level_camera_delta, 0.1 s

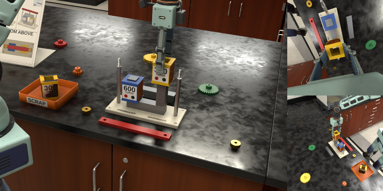R 82 456 1038, 1 100 0, 35 0 94, 57. Base. Camera 649, 2 48 87, 100 -5 0

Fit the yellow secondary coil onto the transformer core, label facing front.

R499506500500500500491 B500500500
